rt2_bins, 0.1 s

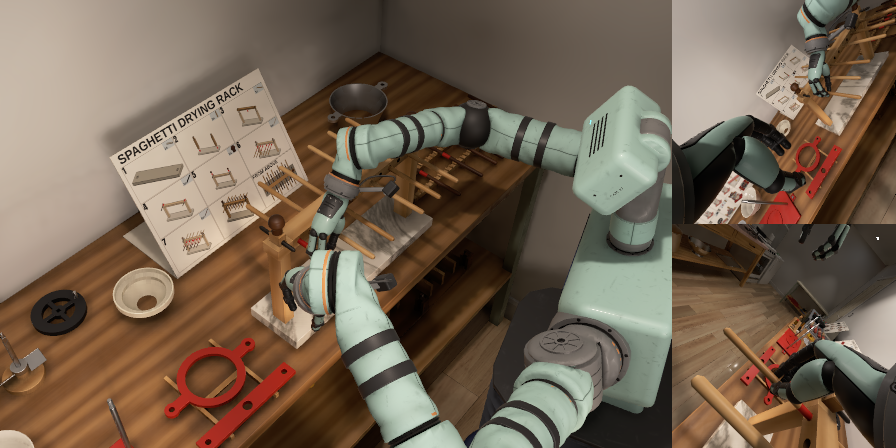R 522 106 247, -1 11 -99, 20 97 10, 5, tips 12 34 104, 18 53 107, 4 52 108. L 440 331 386, 0 0 -100, -87 50 0, 35, tips 12 -16 105, 18 -63 105, 4 -63 105. Base. Camera 115 905 1250, 30 -63 -72, -90 -44 1

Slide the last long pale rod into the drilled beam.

0 133 126 128 128 128 128 255 128 128 128 128 128 128 128 128 128 128 128 128 128 128 128 146 128 128 128 128 128 128 128 128 128 128 128 128
